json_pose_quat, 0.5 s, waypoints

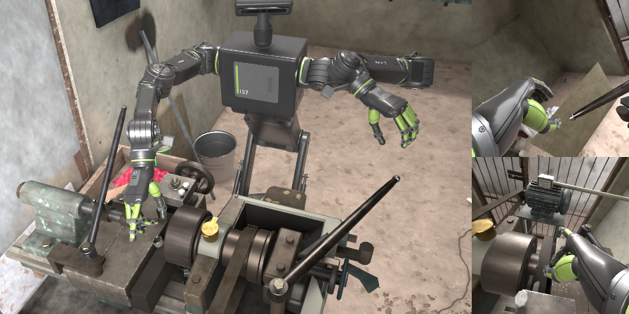R 744 -43 1134, 8 44 -89, 99 -16 1, 47, tips 15 35 124, 27 143 97, 4 52 124, -12 92 122, -27 92 108. L 442 469 1273, 18 38 -91, -40 -81 -42, 47, tips 15 -16 124, 21 -77 125, 3 -78 125, -12 -79 122, -27 -80 109. Camera 1326 412 1940, -70 -29 -66, -35 94 -4
{"right": {"position": [0.744, -0.043, 1.134], "rotation": [0.148, -0.739, -0.632, -0.179], "gripper": 0.047, "thumb": [0.015, 0.035, 0.124], "index": [0.027, 0.143, 0.097], "middle": [0.004, 0.052, 0.124], "ring": [-0.012, 0.092, 0.122], "little": [-0.027, 0.092, 0.108]}, "left": {"position": [0.442, 0.469, 1.273], "rotation": [0.211, -0.951, 0.222, -0.046], "gripper": 0.047, "thumb": [0.015, -0.016, 0.124], "index": [0.021, -0.077, 0.125], "middle": [0.003, -0.078, 0.125], "ring": [-0.012, -0.079, 0.122], "little": [-0.027, -0.080, 0.109]}}

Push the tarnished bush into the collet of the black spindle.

{"right": {"position": [0.742, -0.076, 1.155], "rotation": [0.143, -0.738, -0.633, -0.184], "thumb": [0.015, 0.036, 0.124], "index": [0.027, 0.144, 0.097], "middle": [0.004, 0.052, 0.123], "ring": [-0.013, 0.091, 0.122], "little": [-0.028, 0.091, 0.108]}, "left": {"position": [0.442, 0.468, 1.274], "rotation": [0.212, -0.951, 0.222, -0.046], "thumb": [0.016, -0.016, 0.124], "index": [0.021, -0.078, 0.125], "ring": [-0.012, -0.078, 0.122], "little": [-0.028, -0.080, 0.109]}}
